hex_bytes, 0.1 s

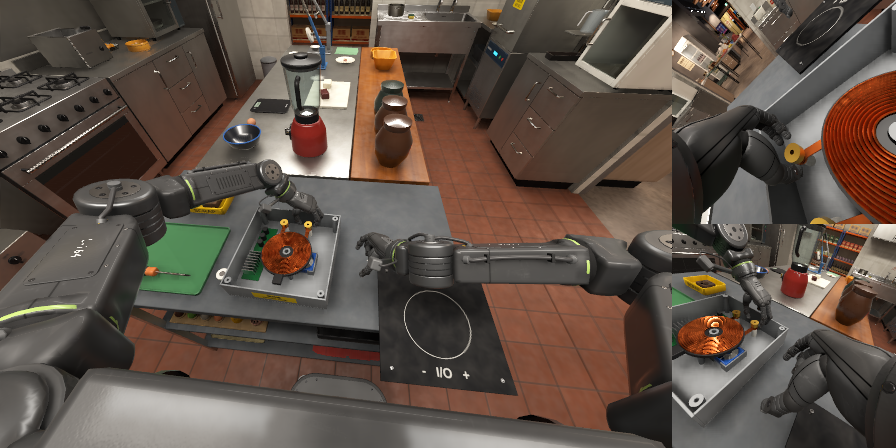R 59 476 268, -43 90 -2, -6 0 100, 40, tips 12 3 105, 13 75 105, 5 36 62, -8 34 56, -17 33 50. L -90 555 446, -1 100 0, -100 -1 4, 36, tips 13 -14 104, 20 -64 105, 5 -63 105, -8 -34 55, -18 -33 48. Base. Head 6 52. Camera 628, 0 78 62, 100 0 0

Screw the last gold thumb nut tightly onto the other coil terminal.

8067FD8008008008008178008008008008008008008008008008008008008008007FB7FB7E97FD8046758AB800800800800800800800800800800800800800800800800800800800800
